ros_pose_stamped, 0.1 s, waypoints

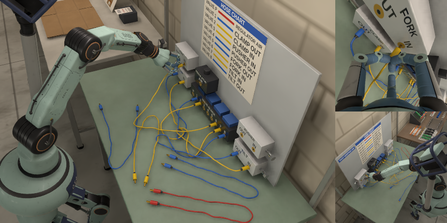R 510 494 149, 71 19 -68, 55 -75 37, 2, tips 0 -10 133, 6 3 130, -7 7 134. Base. Camera 447 -811 1105, 1 72 -70, 100 -2 0
pose: {position: {x: 0.5104, y: 0.4940, z: 0.1487}, orientation: {x: 0.847, y: 0.352, z: 0.394, w: 0.053}}
gripper: {position: 0.0016}
thumb: {thumb_x: 0.0000, thumb_y: -0.0097, thumb_z: 0.1330}
index: {index_x: 0.0061, index_y: 0.0031, index_z: 0.1295}
middle: {middle_x: -0.0074, middle_y: 0.0065, middle_z: 0.1338}
base: {forward: 0.0000, left: 0.0000, turn_left: 0.000}

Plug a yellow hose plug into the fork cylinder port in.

pose: {position: {x: 0.5137, y: 0.4956, z: 0.1500}, orientation: {x: 0.847, y: 0.352, z: 0.394, w: 0.053}}
gripper: {position: 0.0000}
thumb: {thumb_x: 0.0000, thumb_y: -0.0047, thumb_z: 0.1298}
index: {index_x: 0.0021, index_y: 0.0011, index_z: 0.1275}
middle: {middle_x: 0.0015, middle_y: -0.0005, middle_z: 0.1268}
base: {forward: -0.0001, left: -0.0001, turn_left: 0.000}
